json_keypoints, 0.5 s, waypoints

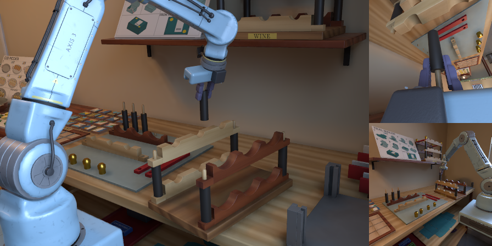R 564 -77 256, 13 35 -93, -94 35 0, 22. Camera -258 -655 492, 74 60 -30, 61 -79 -6
{"arm": {"points": [548.7, -118.6, 367.7, 583.7, -84.2, 256.2, 544.5, -69.7, 256.3]}}

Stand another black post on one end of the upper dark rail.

{"arm": {"points": [585.4, -283.4, 380.6, 611.4, -246.9, 268.8, 592.8, -238.9, 268.9]}}
